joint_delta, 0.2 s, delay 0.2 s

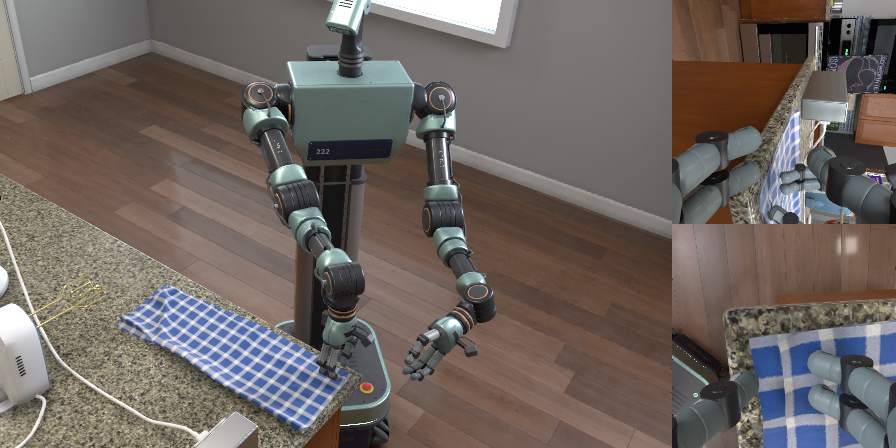R joints 63 -12 34 -6 -94 55, 690 -116 945, 5 0 -100, 71 -70 4, 30, tips 0 -24 146, 12 23 147, -12 23 147. L joints 36 -1 56 72 -58 99, 726 39 966, 53 -81 -24, 10 -22 97, 28, tips 0 23 145, 12 -22 146, -12 -22 146. Torso joints 738. Camera 1742 -362 2061, -81 17 -56, 17 98 6

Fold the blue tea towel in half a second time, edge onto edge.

R497503502503507497499t500500500i500500500m500500500 L500500499500500500500t500500500i500499500m500499500
